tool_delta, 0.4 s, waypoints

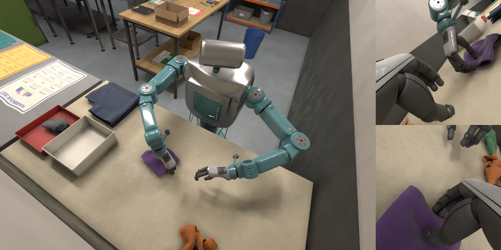R -45 864 396, -13 98 14, 68 19 -71, 34, tips 15 23 124, 21 72 125, 4 72 125. L 128 812 318, -53 85 -5, 85 53 7, 40, tips 15 -19 124, 21 -74 125, 4 -75 125. Base. Camera 1684, 6 79 61, 100 -7 0

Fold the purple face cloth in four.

R500497502504500500466t502520495i499487497m500494498 L500500500500500500499t500500500i500500500m500500500 B500500500
